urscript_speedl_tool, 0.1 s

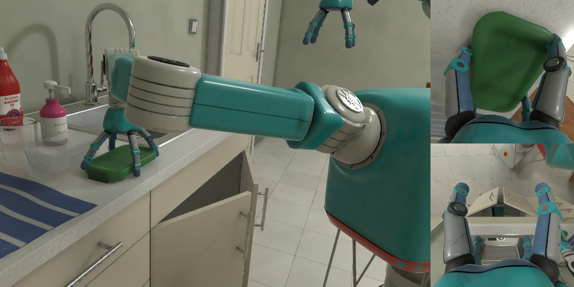R 301 35 964, 0 100 0, -93 0 -35, 126, tips 0 -73 123, 72 0 123, 0 72 123, -72 0 123. L -188 313 749, 0 100 -1, 77 1 64, 126, tips 0 82 118, 61 0 125, 0 -88 114, -60 0 127. Camera 1238, 2 33 94, 100 -6 0

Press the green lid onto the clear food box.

speedl(in_tool([0.000, 0.000, 0.000, 0.00, 0.00, 0.00]), a=5) # right
rq_move(0) # right
set_thumb([0.000, 0.000, 0.000]) # right
set_index([0.000, 0.000, 0.000]) # right
set_middle([0.000, 0.000, 0.000]) # right
set_ring([0.000, 0.000, 0.000]) # right
speedl(in_tool([0.000, 0.000, 0.000, 0.00, 0.00, 0.00]), a=5) # left
rq_move(0) # left
set_thumb([0.000, 0.000, 0.000]) # left
set_index([0.000, 0.000, 0.000]) # left
set_middle([0.000, 0.000, 0.000]) # left
set_ring([0.000, 0.000, 0.000]) # left
